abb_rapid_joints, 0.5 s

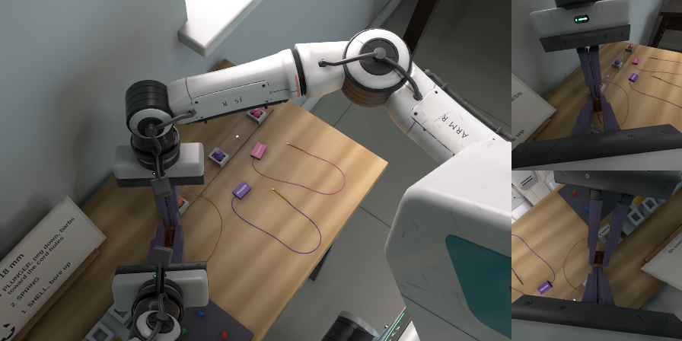R joints 98 10 -105 63 -63 80 -83, 519 -11 32, -15 17 -97, 75 67 0, 2. L joints 122 26 -143 122 10 -23 -69, 496 14 41, 51 -56 -65, -73 -68 0, 19. Torso joints 258. Base. Camera 220 162 907, 25 -35 -90, -78 -63 2
T_ROB_R: MoveAbsJ [98.2,9.9,-104.7,63.0,-63.3,80.1,-82.7], vmax, fine, tool0;
T_ROB_R: g_MoveTo 1.6;
T_ROB_L: MoveAbsJ [122.0,25.6,-142.7,121.7,10.4,-22.6,-68.8], vmax, fine, tool0;
T_ROB_L: g_MoveTo 19.0;
Set_torso [257.5];
Set_base [0.0,0.0,0.0];

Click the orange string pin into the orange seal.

T_ROB_R: MoveAbsJ [97.9,9.7,-104.2,63.2,-62.4,80.0,-82.8], vmax, fine, tool0;
T_ROB_R: g_MoveTo 0.0;
T_ROB_L: MoveAbsJ [121.8,28.6,-142.9,124.1,8.1,-24.0,-69.3], vmax, fine, tool0;
T_ROB_L: g_MoveTo 0.0;
Set_base [-0.2,0.0,0.0];
